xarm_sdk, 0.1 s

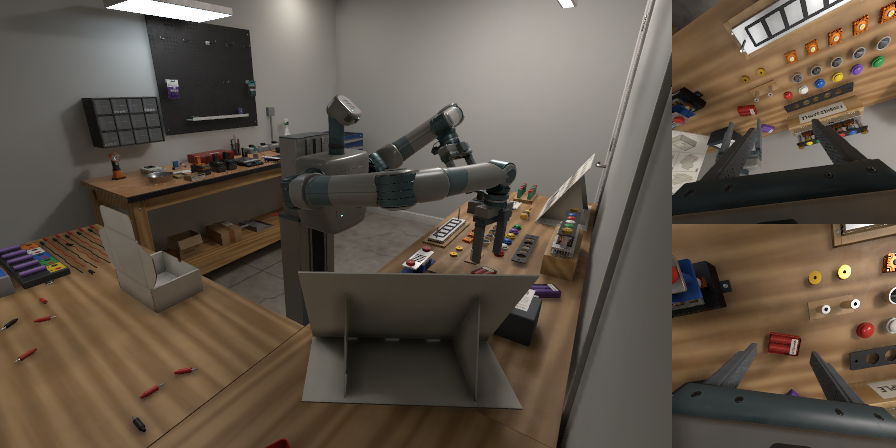R 657 3 81, 0 0 -100, 28 96 0, 98. L 522 201 238, 60 -15 -79, 24 97 0, 102. Base. Camera 919 -1058 569, -59 72 -36, 77 63 -1
right.set_servo_cartesian([657.1, 3.2, 80.8, 179.9, 0.1, 163.6])
right.set_gripper_position(648)
left.set_servo_cartesian([522.3, 200.6, 238.4, 180.0, 37.8, 166.1])
left.set_gripper_position(677)
base.move(0.0, 0.0, 0.0)

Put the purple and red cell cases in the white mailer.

right.set_servo_cartesian([656.2, 1.6, 35.8, 180.0, 0.0, 163.6])
left.set_servo_cartesian([522.5, 200.4, 238.3, 179.9, 37.8, 166.0])
